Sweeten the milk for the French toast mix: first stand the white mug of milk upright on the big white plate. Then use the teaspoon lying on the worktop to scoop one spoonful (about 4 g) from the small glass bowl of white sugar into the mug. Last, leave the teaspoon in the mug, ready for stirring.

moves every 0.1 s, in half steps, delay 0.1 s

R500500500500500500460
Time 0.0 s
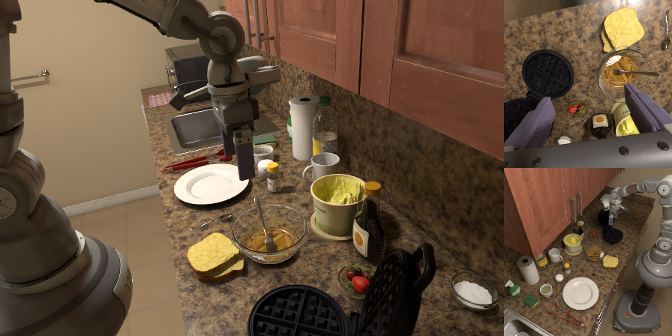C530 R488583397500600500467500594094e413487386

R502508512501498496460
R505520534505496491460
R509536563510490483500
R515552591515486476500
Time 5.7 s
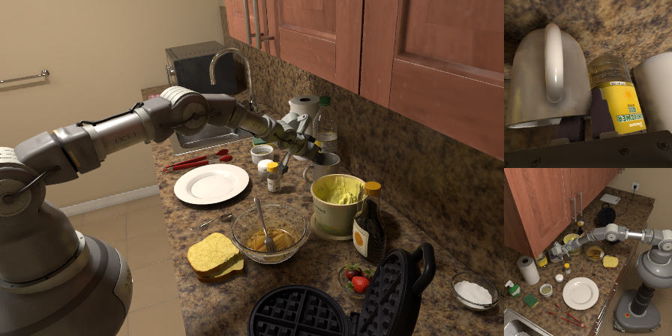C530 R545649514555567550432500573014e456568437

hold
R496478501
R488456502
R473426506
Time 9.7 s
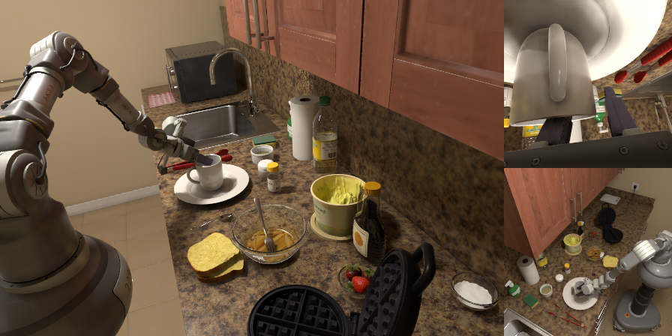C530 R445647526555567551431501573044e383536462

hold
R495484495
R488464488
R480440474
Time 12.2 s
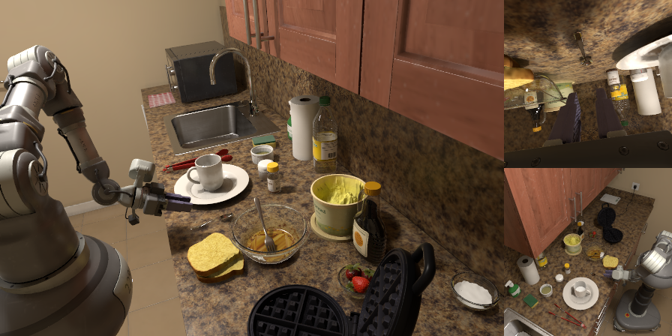C530 R441649461584546529467500594024e367543463

R515556504504500487500
R517562506504500487500
R515562506505500489500
R513550504503500492500
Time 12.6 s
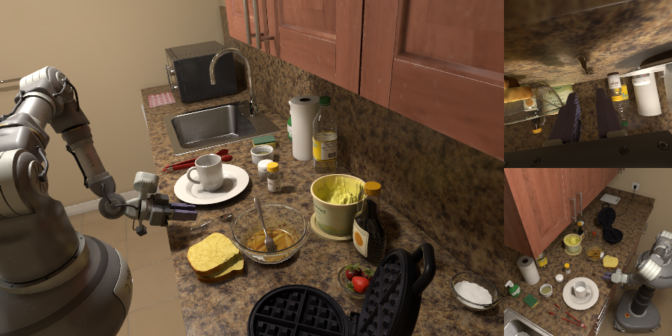C530 R444658462587540530467500594024e366558466

R512538502e499554504
R508522503
R506514501
hold
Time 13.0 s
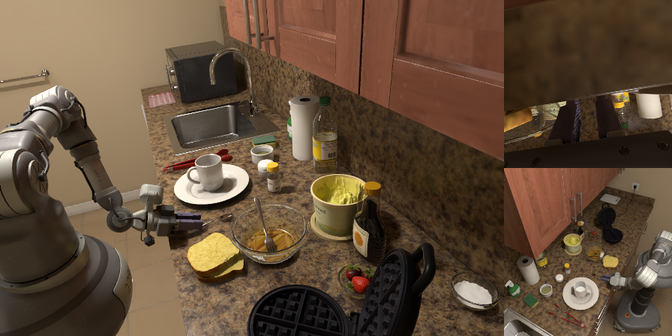C530 R446666463588536530467500594024e366569468

hold
hold
R500500500500500500476
hold
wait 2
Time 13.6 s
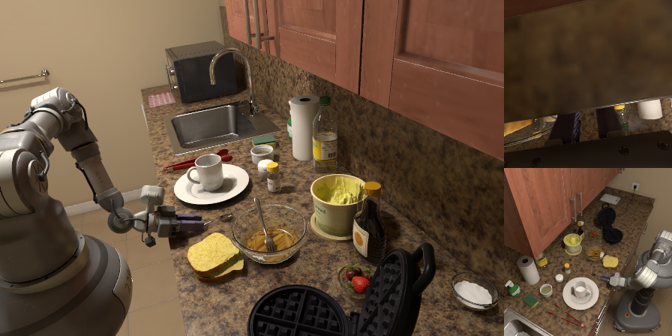C530 R447667463588536531467500594024e366570468

hold
hold
hold
hold
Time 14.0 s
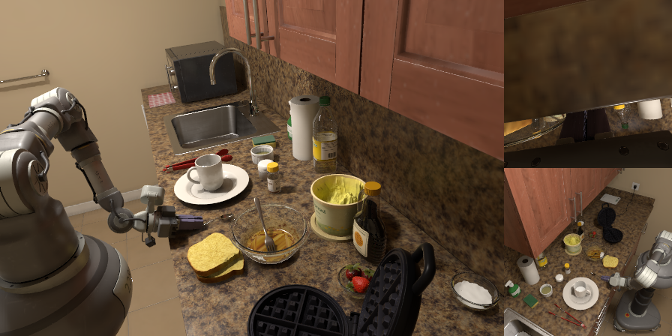C530 R447667463588536531467500594007e366570468

R500482500
R502460500
R508432499
R516416498500500502500
R536408495498504502500
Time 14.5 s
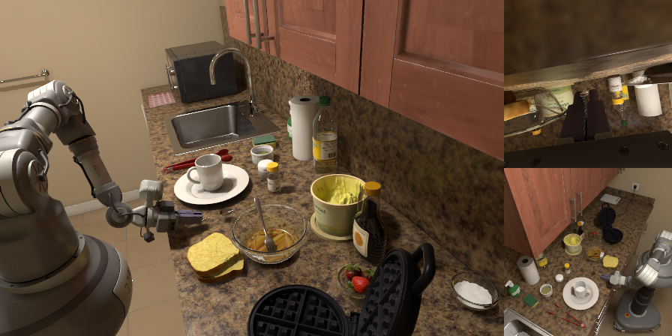C530 R447661463588536531467500594007e366563467

R555410490499506504500
R575412488499508506500
R587416484499508506500
R594422477499510508500
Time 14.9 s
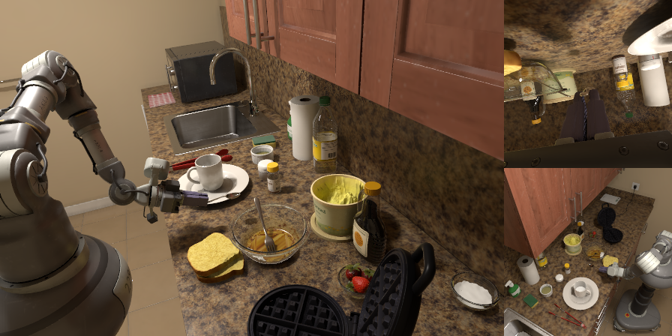C530 R456644462588539528470500595007e374544464

R595432469499512508500
R595444457497514510500
R595456444498514512500e581438460
R594468432498516516500e589446457
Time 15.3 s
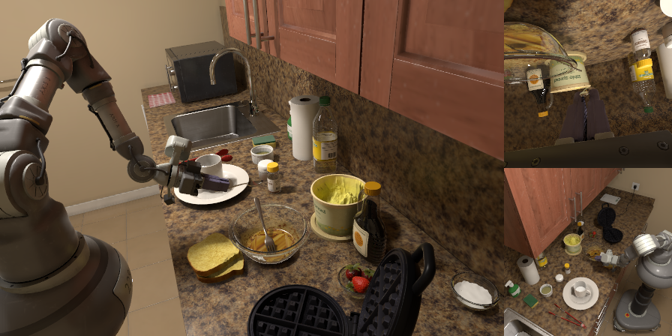C530 R472632457587544522476500597007e389528458

R594478420500518516500e595454455
R593486414500518518500e598462450
R593492410499518518500
R592494406499520518500
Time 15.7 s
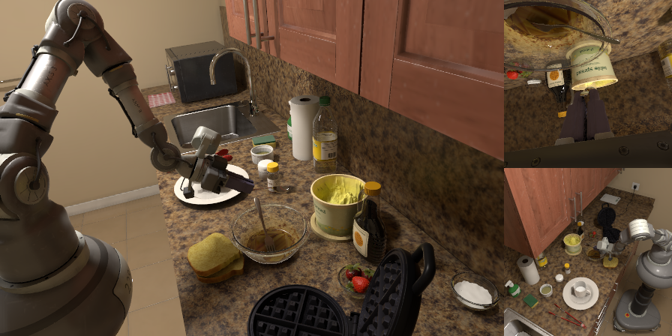C530 R492626442583554511488498599007e406519450

R590494407499520518500
R590494409500520518500
R591494411499518518500
R593498416500516516500
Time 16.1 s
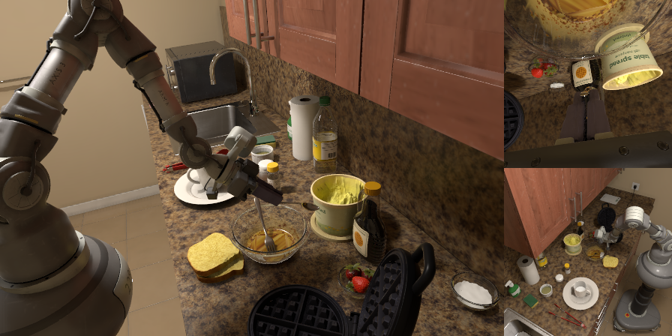C530 R509626424577564500501499600007e423515438

R594502422500514514500
R598508432500512512500
R601512440499510510500
R604518449501508506500
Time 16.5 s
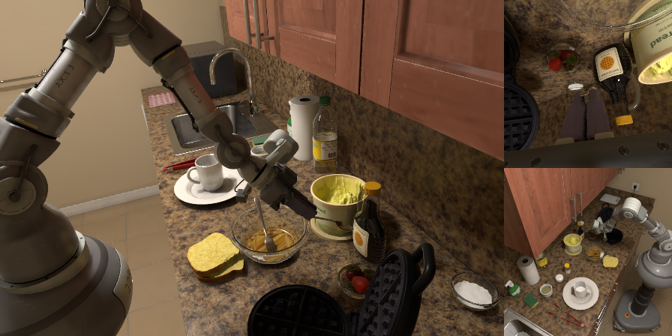C530 R527626409569572492511500599007e439515425

R607524457503506504500
R608528461502504502500
R608528463500502502500
R608530465500502502500
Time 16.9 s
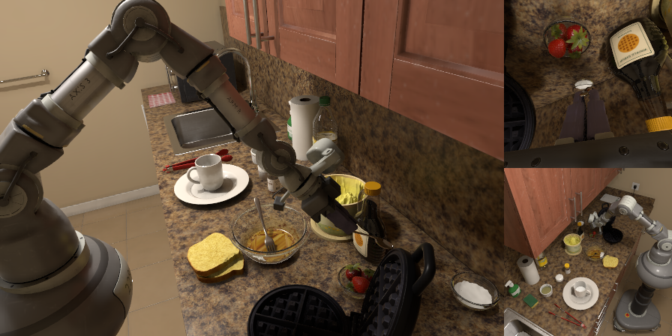C530 R547631399565575489516500599007e453523415

R610530464502502502500
R610530464502502502500
R608528465502502502500
R599526470502502500500
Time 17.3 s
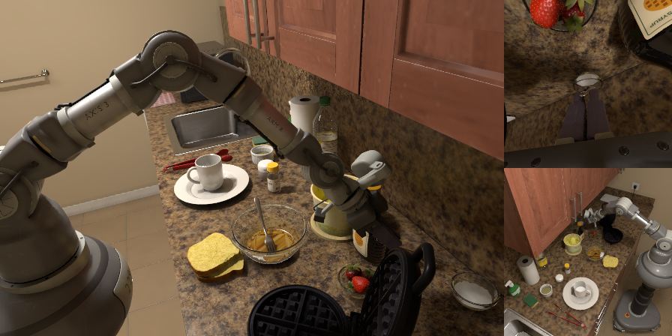C530 R568636391563577487519501598007e466537404

R586524476502502500500
R562518483
R541512490
R520506499502500498500
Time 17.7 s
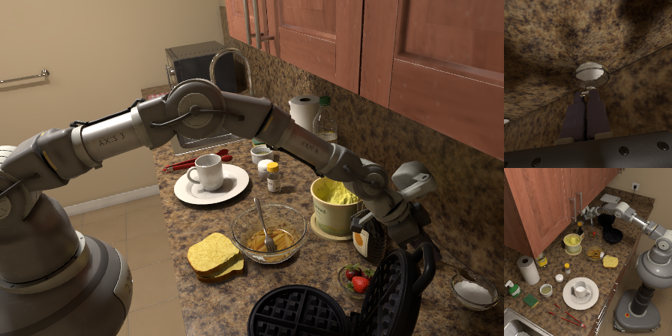C530 R584641385561578487521501598007e474554394

R506502503
hold
hold
hold
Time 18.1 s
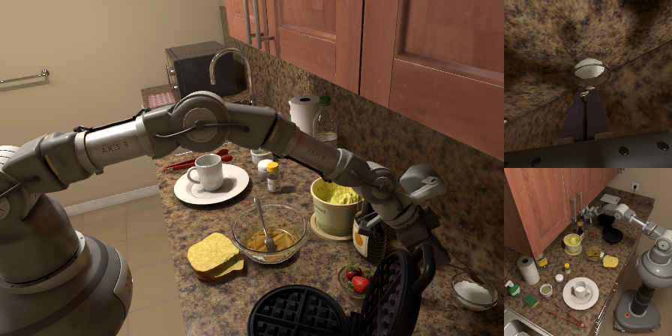C530 R587641385562577487521500598007e475558393

hold
R498500502
R498500502
hold
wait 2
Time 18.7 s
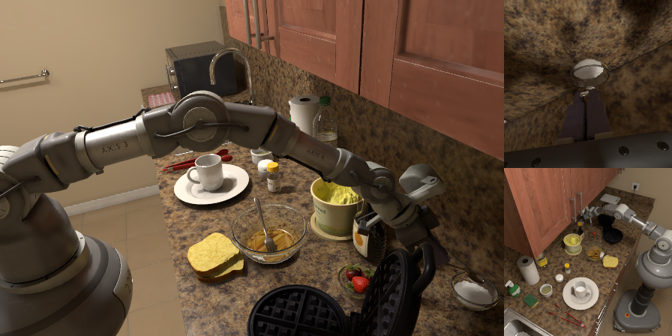C530 R587642385562577487521500598007e475558393

R494510503502498512500
R489522506503496520500
R488536504503496522500
R492542503504498516500
R498538500503500510500
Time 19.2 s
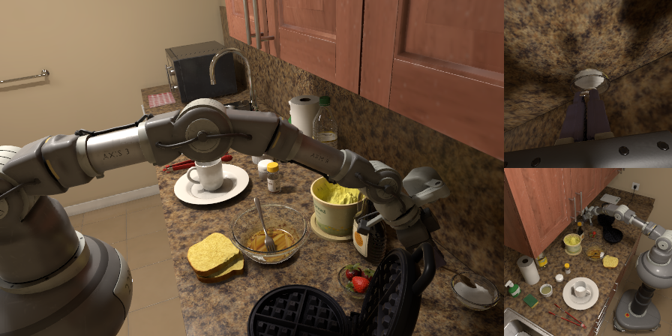C530 R586645386555583489519501598007e476562390

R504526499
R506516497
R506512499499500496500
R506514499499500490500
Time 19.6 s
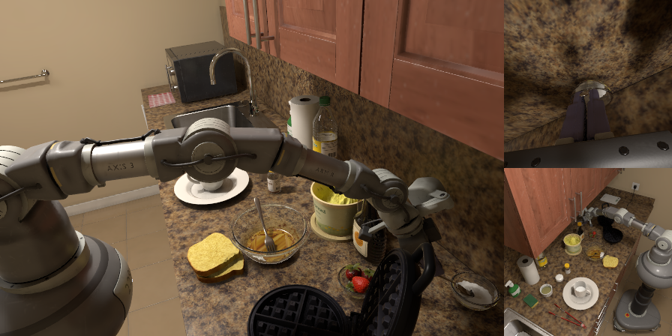C530 R586651386551585490519500598007e477570388

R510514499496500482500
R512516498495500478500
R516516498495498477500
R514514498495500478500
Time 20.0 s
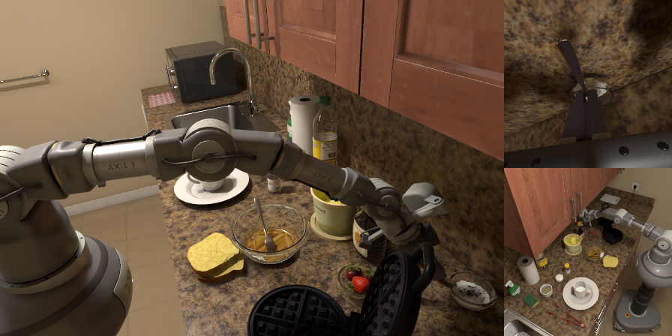C530 R588654385559580489519500598000e477570390

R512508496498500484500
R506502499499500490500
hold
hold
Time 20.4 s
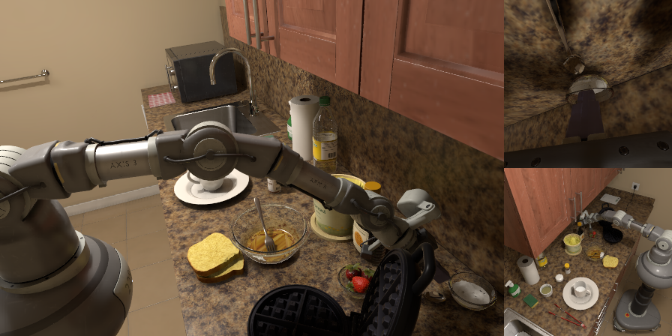C530 R590656385567573487519500598000e477572393

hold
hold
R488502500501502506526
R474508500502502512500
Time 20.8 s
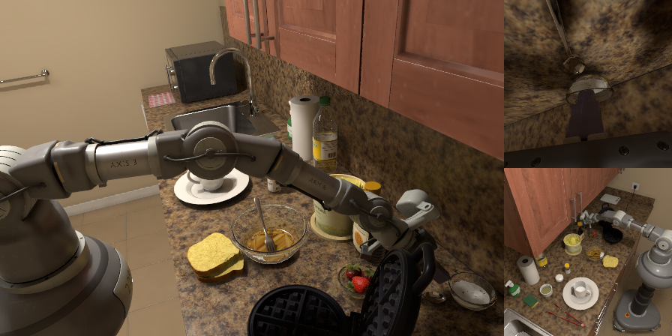C530 R590656385567573487518500598000e476572393

R452512503505504522500
R438518503506504527500
R436522503506504529500
R444526502506504525500
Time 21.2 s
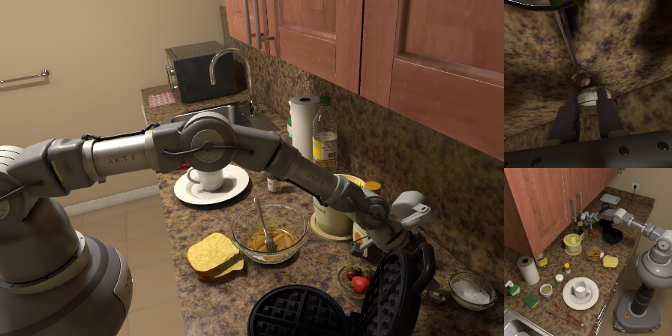C530 R583658385559580488521500598026e476566393

R462528501504504518500
R478530499
R490530499501500506500
R496528501
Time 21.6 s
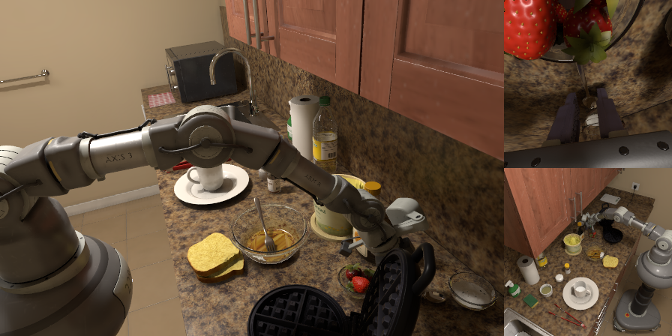C530 R575663386548587489523500597026e476565392

R500520500
R500514500
hold
hold
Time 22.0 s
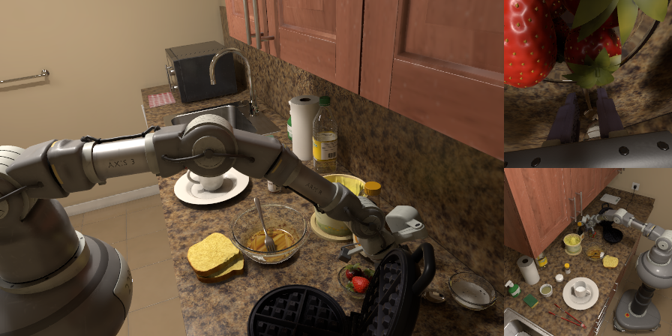C530 R574668386547588489523500597026e477569391

hold
hold
hold
R500500500500500500474
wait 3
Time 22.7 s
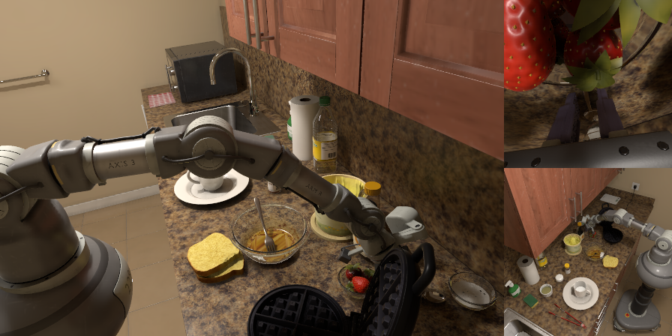C530 R574668386547588489522500597026e477569391

R498498500
hold
hold
hold
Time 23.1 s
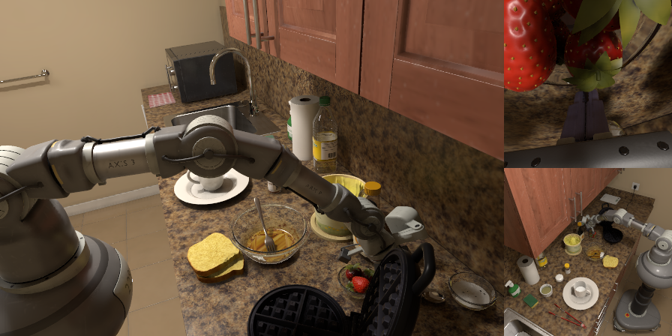C530 R574668386547588489522500597005e477569391

hold
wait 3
R500498498
hold
hold
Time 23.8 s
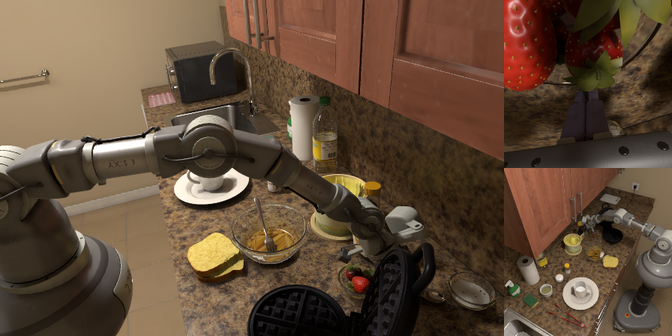C530 R574668385547588489522500597005e477569391

hold
R501490494
R504476487
R504450487
R499430494
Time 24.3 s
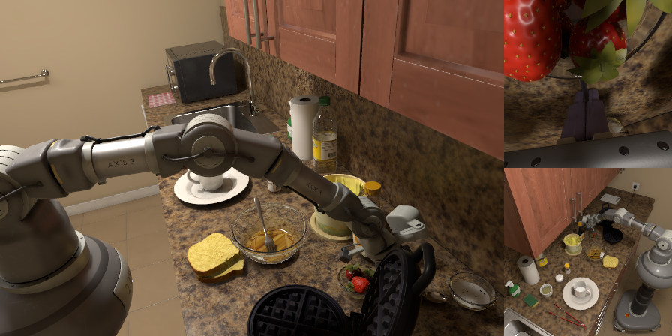C530 R575666384547588489523500597005e477568390

R485418510
R469416524500498500500
R449420541
R432428552500496502500
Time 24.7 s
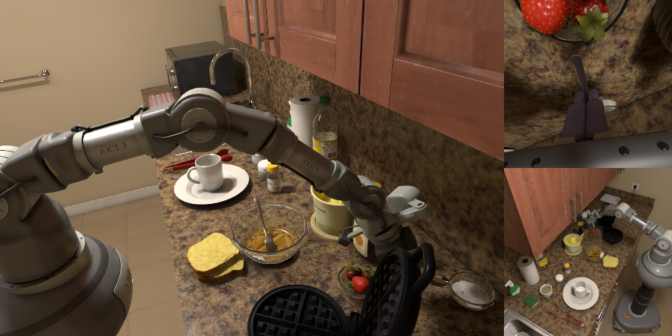C530 R573652386548587490522500598005e475554392

R419434560500494502500
R414438564498494502500
R410438565498494502500
R410438567498494502500
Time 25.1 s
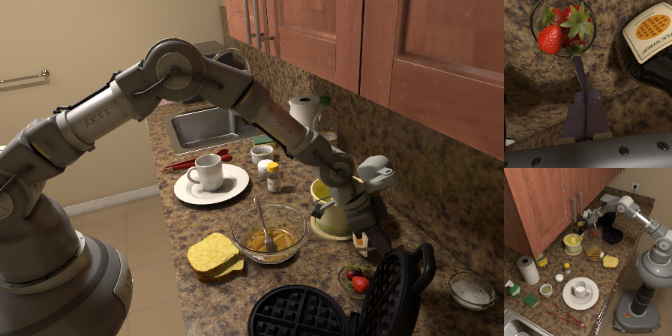C530 R559639396549587491519499598005e466534400

R412438565500494502500
R412440565500494502500
R410446563500496502500
R406454562498494502500
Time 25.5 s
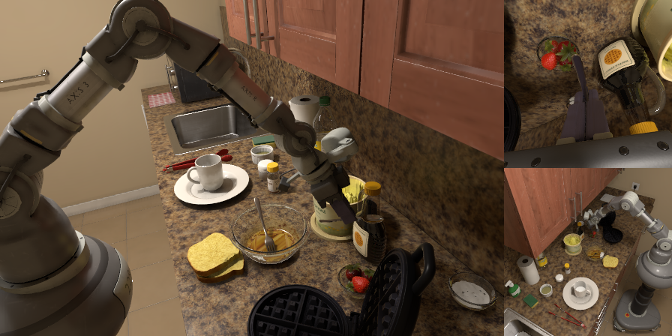C530 R543628408549587493514499599005e453518408

R403466558498494502500
R401478554498492502500
R396494553500492502500
R392506551500492502500
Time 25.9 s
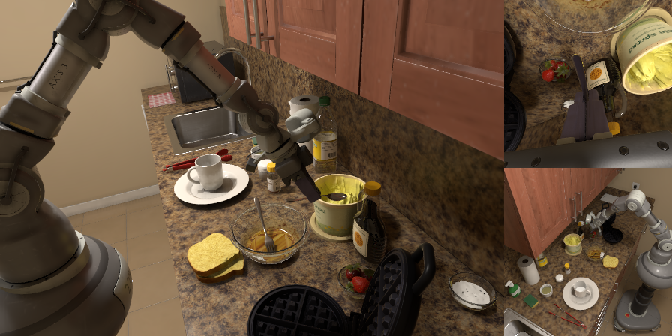C530 R528621418549587495511500599005e438508416

R388518548500490502500
R385524546498490500500
R385526544498490500500
R385526544498490500500
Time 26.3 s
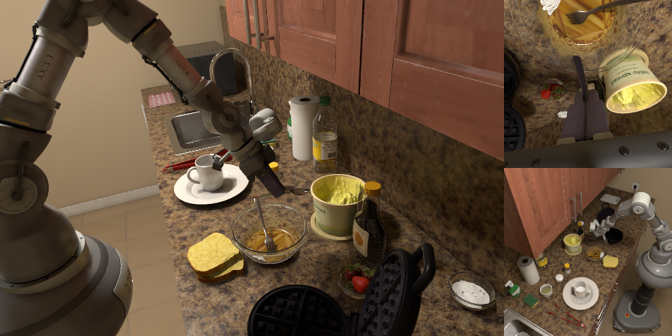C530 R507622428549587498504499600005e425504423

R387528544500490502500
R389532546500488502500
R396538549500488502500
R402546552498486500500
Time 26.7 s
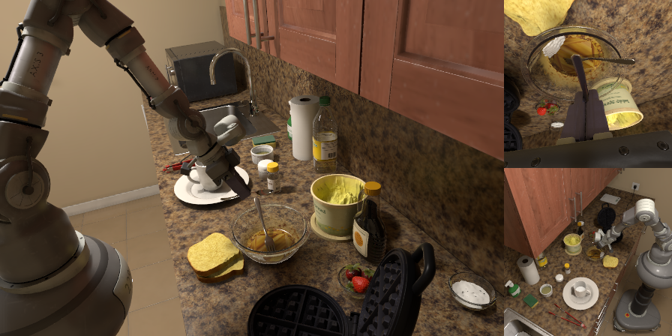C530 R484628438549587502497499600005e412504433

R413556555500482500500
R419566556500480500500
R427574559500478502500
R434580560500476502500
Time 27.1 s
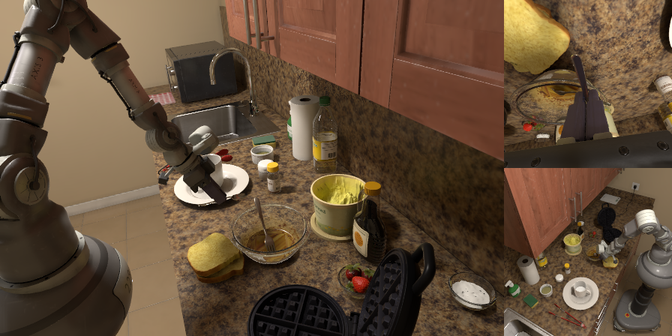C530 R467638448549587507486500599005e402511443

R442582559500478500500e474572560
R451580551502480500500e473574556
R463572537502484500500
R475564526502490502500
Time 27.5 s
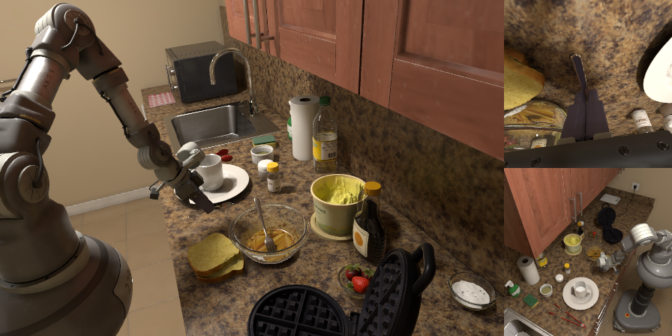C530 R455654459547587513472501596005e396524455

R488554512500494502500
R495546505
R498534500
R500522500
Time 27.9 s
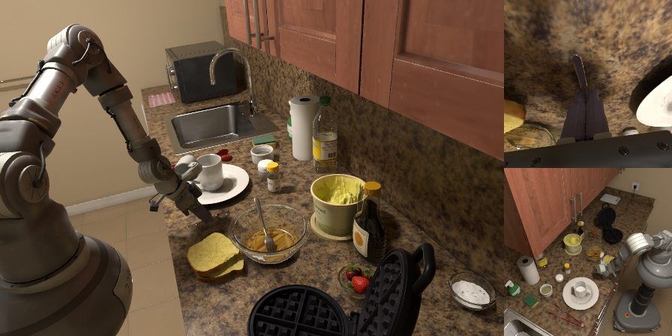C530 R452665463546587516467500595005e396534461

R502510498
hold
R500500500
hold
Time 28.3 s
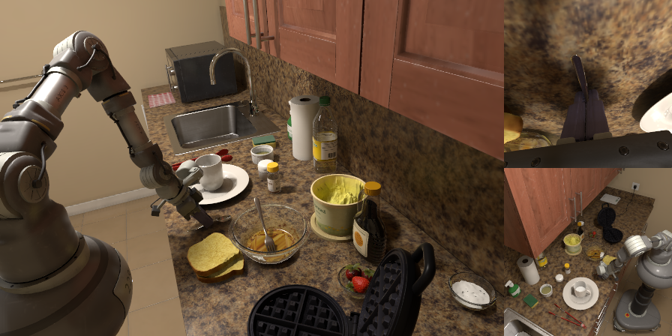C530 R452668463546588516467500594005e397537462

hold
R500498500500500500519
hold
hold
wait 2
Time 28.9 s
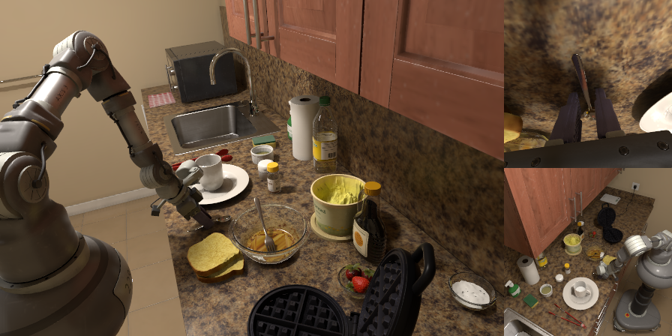C530 R452668463546588516467500594024e397537462

hold
hold
hold
R498498498503500494500
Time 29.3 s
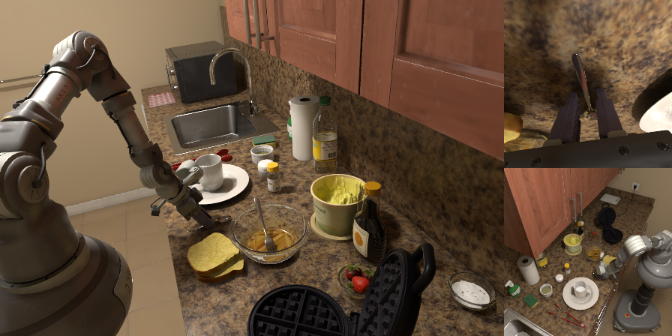C530 R452668463546588516467500594024e397537462

R495496497506500485500
R489494495509500475500
R487492494511500466500
R487492496513500460500e363582517
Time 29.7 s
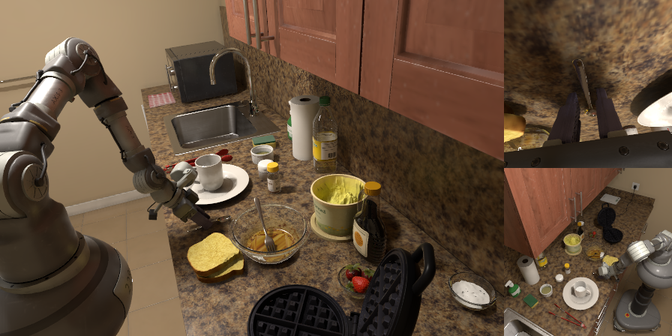C530 R451667462555581519467500594024e390541464

R489492495514500458500e360594507
R489494495514500458500e362604495
R489496495515500460500e366606482
R487496496515500460500e375612469
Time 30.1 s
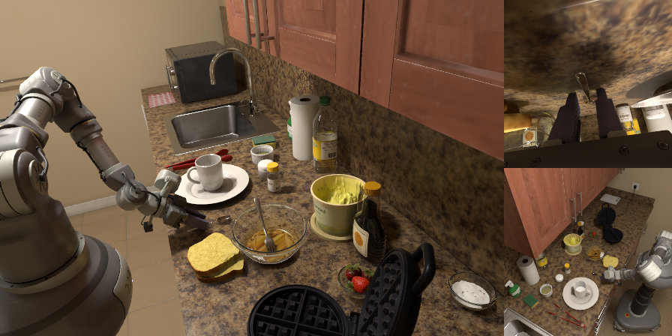C530 R449666462573563526467500594024e366557466

R487496496515500460500
R487498494515500460500
R489500493511502464500
R491504495509500477500
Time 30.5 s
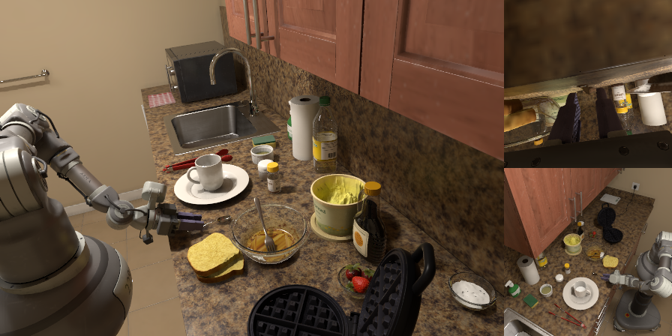C530 R447666461586540530467499594024e344576460

R496508499505500489500
hold
R500504500
hold
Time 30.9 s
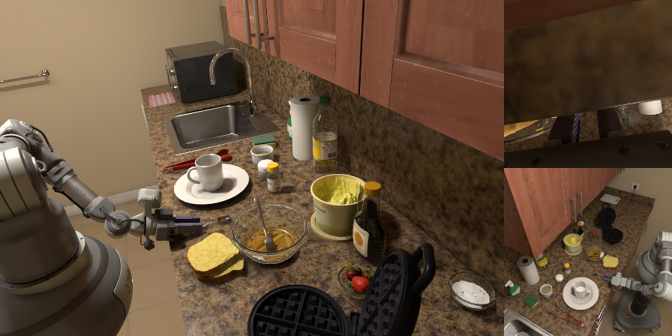C530 R446667460589532531467499594024e338585456

R500500500500500500476
R500500500
hold
hold
hold
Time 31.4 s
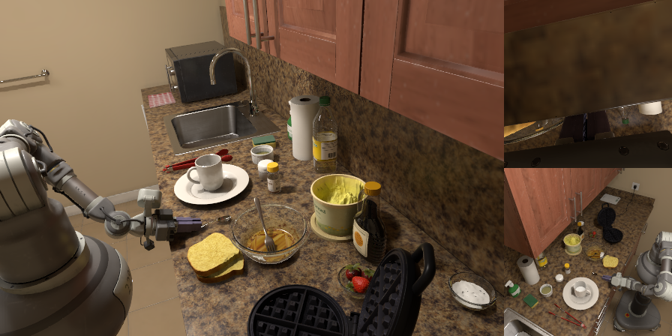C530 R446667461589532531467499594007e338585456

hold
hold
hold
R500482500
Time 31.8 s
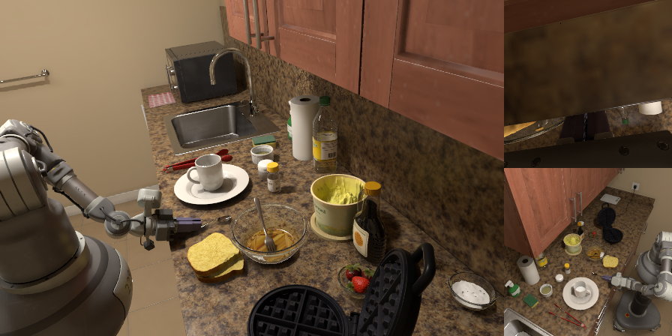C530 R446667461589532531467499594007e338585456

R500462500
R504434499498502500500
R512416496498504502500
R528406496499506506500e522398513
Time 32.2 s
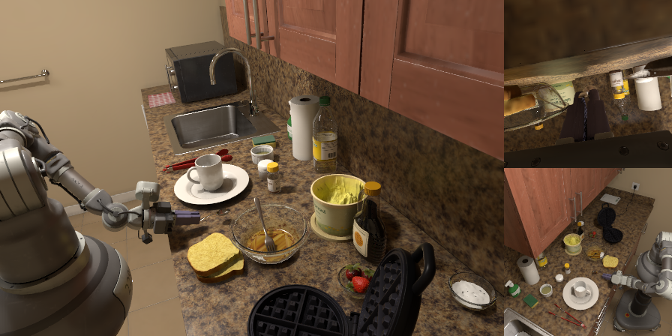C530 R446658461589533531468500595007e338579456

R544404496497510510500e545384516
R562406495496514517500e573366518
R574410494495518521500
R582410493497520523500
